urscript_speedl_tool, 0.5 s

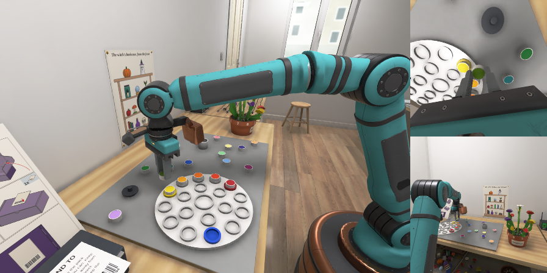R -117 343 479, 0 100 1, -68 0 73, 28. Camera 417, 1 42 91, 100 -2 0

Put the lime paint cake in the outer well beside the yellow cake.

speedl(in_tool([0.075, -0.122, 0.019, 0.00, 0.00, 0.00]), a=5)
rq_move(255)
